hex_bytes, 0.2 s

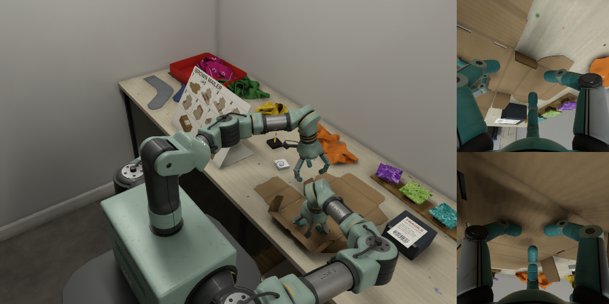R 330 976 804, 13 94 31, -61 -17 78, 40, tips 0 -28 132, 24 14 133, -25 14 133. L 344 878 972, 26 97 -3, -11 6 99, 67, tips 0 29 138, 55 -32 139, -27 -16 141. Base. Camera 984, 2 63 77, 100 -3 0

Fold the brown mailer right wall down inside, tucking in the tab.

800800800800800800AD580080080080F80C80080080080082A81D8EA80080080076B80082E82682C7EC8007E07E8812800800800
